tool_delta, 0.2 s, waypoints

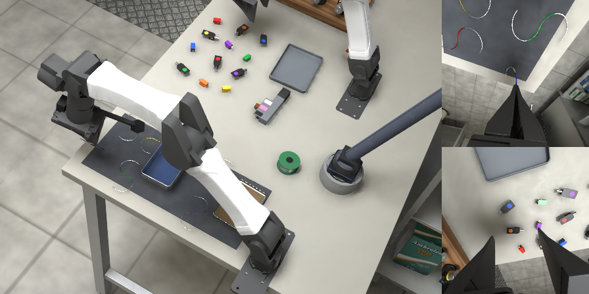R 238 1115 1257, 1 100 -3, -50 -2 -86, 75. L -157 1165 816, -14 99 7, -33 2 -94, 1. Camera 1231, 10 81 58, 99 -12 0

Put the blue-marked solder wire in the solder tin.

L512494488500500500499
